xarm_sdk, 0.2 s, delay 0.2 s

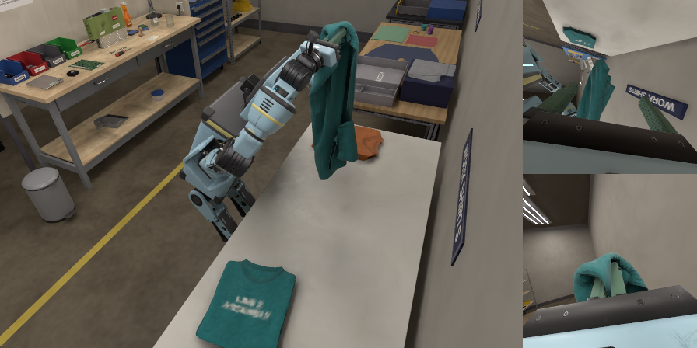R 476 -74 1641, 32 88 34, 94 -34 1, 6. L 392 316 1127, 33 -91 -27, 94 34 0, 110. Base. Camera 762 -1165 2013, -36 68 -64, 90 44 -3
right.set_servo_cartesian([475.6, -73.8, 1640.5, 1.9, -69.9, -111.9])
right.set_gripper_position(48)
left.set_servo_cartesian([391.9, 316.1, 1127.3, 179.7, 74.6, 109.5])
left.set_gripper_position(850)
base.move(0.0, 0.0, 0.0)

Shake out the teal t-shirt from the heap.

right.set_servo_cartesian([475.5, -73.8, 1640.9, 1.9, -69.8, -111.9])
right.set_gripper_position(51)
left.set_servo_cartesian([391.8, 316.1, 1127.3, 179.7, 74.6, 109.5])
